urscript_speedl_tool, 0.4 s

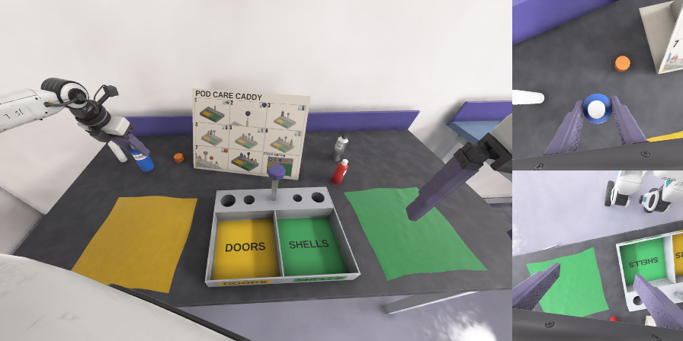R 324 262 140, 0 100 0, -95 0 31, 128. L -419 427 509, 7 94 34, 98 1 -21, 45. Base. Head 18 46. Camera 540, 0 72 69, 100 0 0

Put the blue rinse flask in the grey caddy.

speedl(in_tool([0.000, 0.000, 0.000, 0.00, 0.00, 0.00]), a=5) # right
rq_move(0) # right
speedl(in_tool([-0.045, 0.228, -0.048, -0.01, 0.00, 0.00]), a=5) # left
rq_move(183) # left
set_base([0.000, 0.000, 0.000])
set_head([0.00, 0.00])
